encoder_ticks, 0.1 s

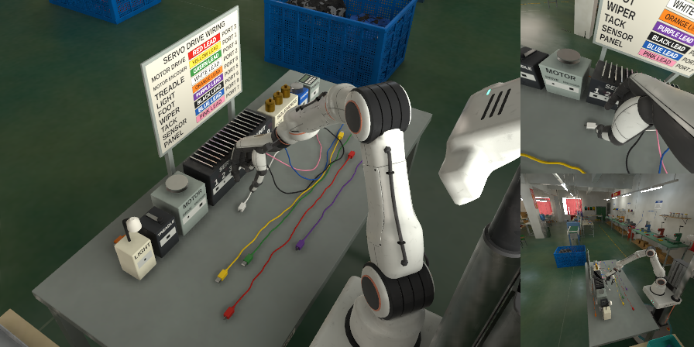R joints 38 23 109 -109 -39 119, 605 -247 100, 5 27 -96, 98 -18 0, 26, tips 21 34 176, 21 99 178, 9 62 105, -14 57 94, -31 56 84. Torso joints 516. Base. Camera -9 609 1095, 40 -62 -67, -84 -54 -1
2485,2315,3291,807,1604,3400,26,21,34,176,21,99,178,9,62,105,-14,57,94,-31,56,84,516,0,0,2048

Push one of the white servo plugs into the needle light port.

2492,2358,3241,785,1528,3376,25,21,34,176,21,99,177,9,62,105,-14,57,94,-30,56,84,516,0,0,2048
